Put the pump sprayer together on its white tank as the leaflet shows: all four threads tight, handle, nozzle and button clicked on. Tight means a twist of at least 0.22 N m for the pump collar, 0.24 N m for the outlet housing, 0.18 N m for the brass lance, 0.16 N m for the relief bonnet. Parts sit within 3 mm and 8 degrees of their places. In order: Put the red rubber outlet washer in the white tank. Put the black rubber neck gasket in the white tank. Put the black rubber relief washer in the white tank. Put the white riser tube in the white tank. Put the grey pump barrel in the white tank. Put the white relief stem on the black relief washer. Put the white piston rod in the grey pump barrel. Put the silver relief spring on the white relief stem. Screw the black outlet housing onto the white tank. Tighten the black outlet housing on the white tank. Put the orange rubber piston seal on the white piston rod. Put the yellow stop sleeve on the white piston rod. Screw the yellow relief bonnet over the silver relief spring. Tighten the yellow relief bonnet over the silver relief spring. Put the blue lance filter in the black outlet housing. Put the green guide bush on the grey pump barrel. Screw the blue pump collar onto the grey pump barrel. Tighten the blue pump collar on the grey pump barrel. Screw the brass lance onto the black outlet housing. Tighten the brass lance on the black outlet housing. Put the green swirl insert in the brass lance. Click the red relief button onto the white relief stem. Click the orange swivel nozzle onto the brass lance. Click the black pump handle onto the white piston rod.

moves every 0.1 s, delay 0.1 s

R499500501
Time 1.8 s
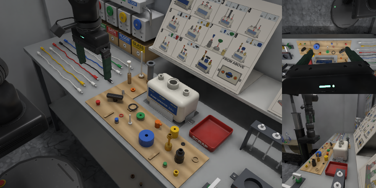C540 R464605399500600500427500569110e378515415

B500495500
B498482500
R501500499 B497466500
B496457500
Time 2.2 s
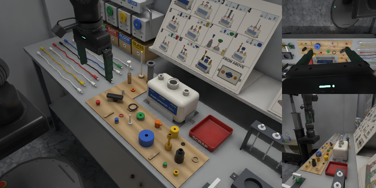C540 R468604394500600500427500569110e383515410

B497458500
B498469500
B499486500
hold
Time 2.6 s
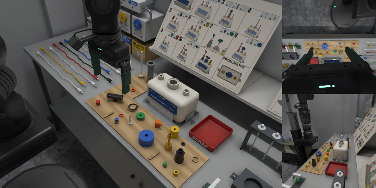C540 R478605383500600500427500569110e392515401

hold
hold
hold
hold
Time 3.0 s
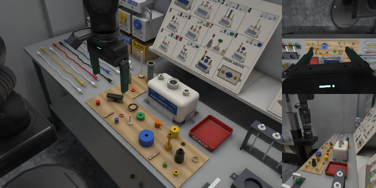C540 R477605384500600500427500569110e392515401

hold
hold
R500509513500503500493
R501518526500505500500
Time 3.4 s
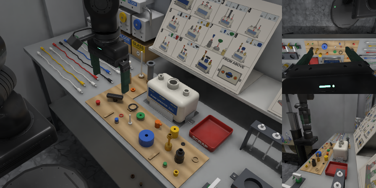C540 R478605384500600500428500569110e392515401

R502526536500507500500
R503529541500509500500
R503531544500509500500
R503532545500509500493
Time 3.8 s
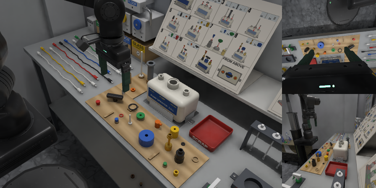C540 R479618402500600499437500578103e398516404

R503532544501509499500
R503530543501509499493
R502525536501508500500
R501519527500506500493
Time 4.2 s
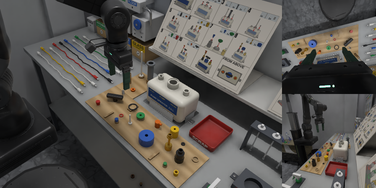C540 R480630418500600499447500585089e404517409

R500510514
R499503505501501499493
hold
R499499499500500500493
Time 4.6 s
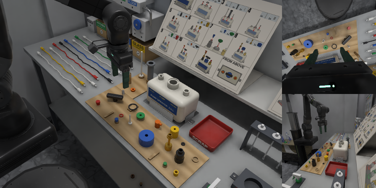C540 R481634423500600500450500587075e408519412

hold
R500499500500500500493
hold
hold
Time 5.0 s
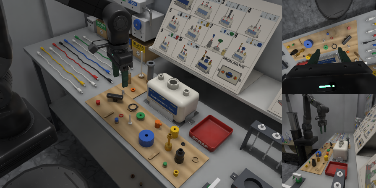C540 R481634423500600500450500587061e408519412

hold
hold
hold
R498499500
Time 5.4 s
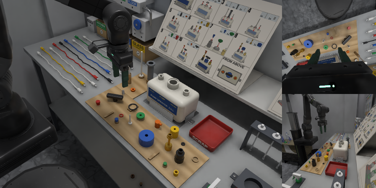C540 R481634423500600500450500587061e408519412

hold
hold
hold
hold
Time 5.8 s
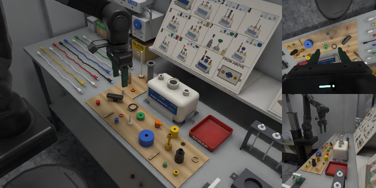C540 R481634423500600500450500587061e408519412

hold
hold
hold
hold
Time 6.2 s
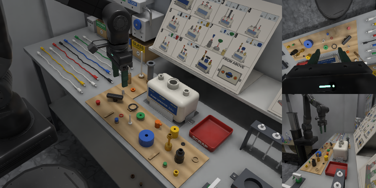C540 R481634423500600500450500587061e408519412

R499513502500500500495
R498528503
R498541504500501500493
R497547504500502500500
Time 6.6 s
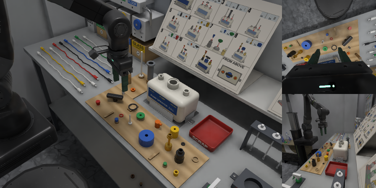C540 R480641424500600500450500587059e411520414

R497550504500502500493
R497550505
R497550505501502499493
R497548505
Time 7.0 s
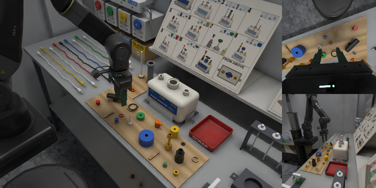C540 R480663426500600500452500588040e425527421

R497540503500501500493
R498529502500501500500
R499514501
R499504501
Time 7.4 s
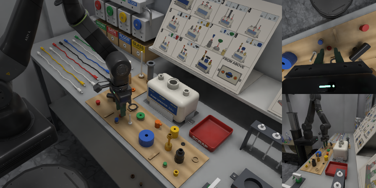C540 R479679428500600500454500589033e438536427

R499499500
hold
hold
hold
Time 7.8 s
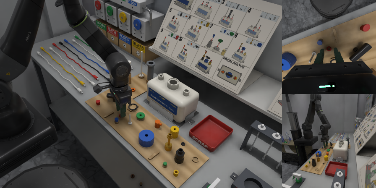C540 R479679428500600500454500589033e439537428

hold
R499505500
R499509500
R500509500
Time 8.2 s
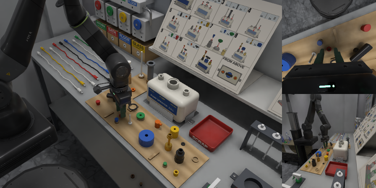C540 R479681428500600500454500589033e440538428

R499506500
R499503500
hold
hold
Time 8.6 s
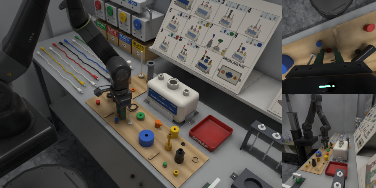C540 R479683428500600500454500589033e442539429

hold
R499499499500500500493
hold
hold
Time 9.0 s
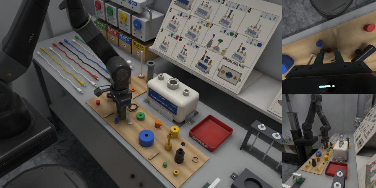C540 R479683428500600500454500589033e442539429

R499500500500500499494
hold
R499499500
hold
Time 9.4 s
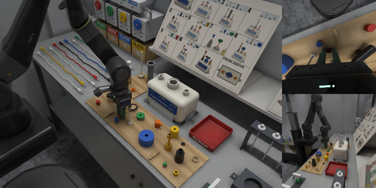C540 R479683428500600500454500589020e442539429

R499499500500500500497
hold
hold
hold
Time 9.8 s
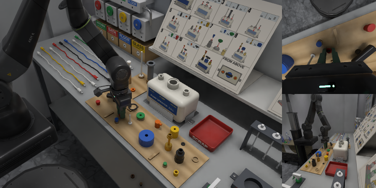C540 R479683428500600500454500589018e442539429

R499499500500500500493
hold
hold
hold
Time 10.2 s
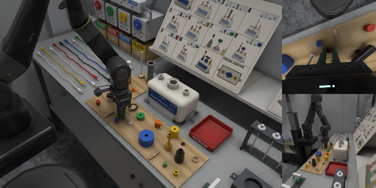C540 R479683428500600500454500589018e442539429

R500485500
R503470502
R509459507
R517458512
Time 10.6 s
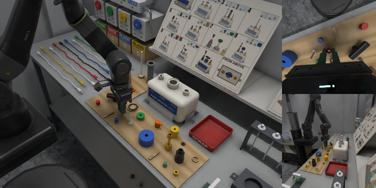C540 R481672429500600500454500589018e435533426

R526462518
R532468523
R536472525
R538475526
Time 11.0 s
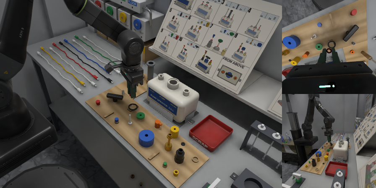C540 R492659437500600500454500589018e431531426

R539477526
R539477526
R538476526
R536477526
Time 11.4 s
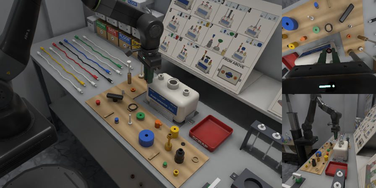C540 R509649448500600500454500589018e436535429

R530481521
R522486515
R511492508
R503497503
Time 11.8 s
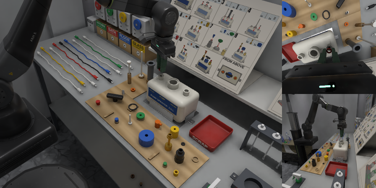C540 R522642456500600500454500589018e442541434

hold
hold
hold
hold
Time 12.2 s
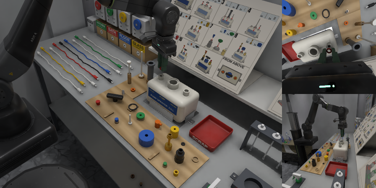C540 R522642456500600500454500589018e442541434

hold
R498510500
R498520499
R499520499
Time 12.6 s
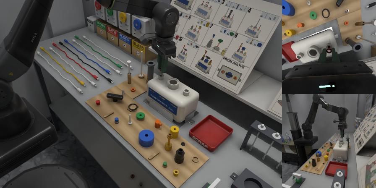C540 R521646456500600500454500589018e443543434

R499511500
R498504500
hold
R499499500
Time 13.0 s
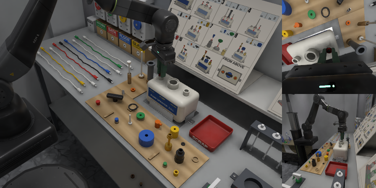C540 R521650456500600500454500589018e444544435

hold
R499499500500500500514
R499499500500500500509
hold
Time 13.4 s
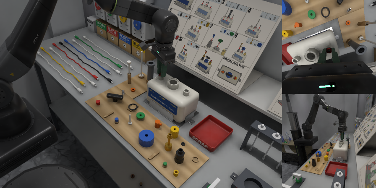C540 R522650456500600500454500589018e444544435

hold
hold
hold
hold
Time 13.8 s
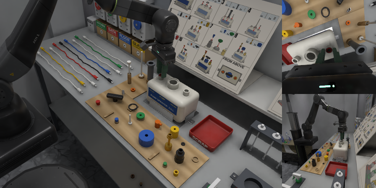C540 R522650456500600500454500589027e444544435

hold
R492493496500500500505
R483488491500500500514
R471494484
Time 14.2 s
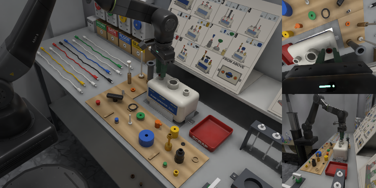C540 R519647455500600500454500589027e442541433

R462507479500500500522
R459516477
R460520478500500500507
R464527481
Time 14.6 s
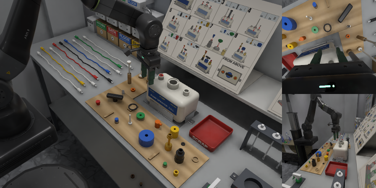C540 R505652446500600500454500589056e435535430

R468533483
R476540487
R483542491
R490537495
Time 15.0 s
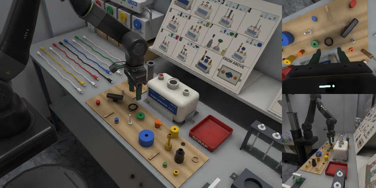C540 R493667440500600500454500589056e435535429

R495528498
R498515499
hold
hold
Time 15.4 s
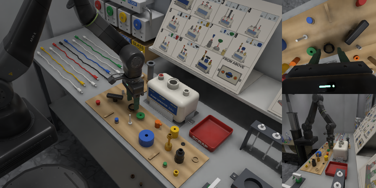C540 R491677439500600500454500589056e442541433

hold
hold
hold
hold
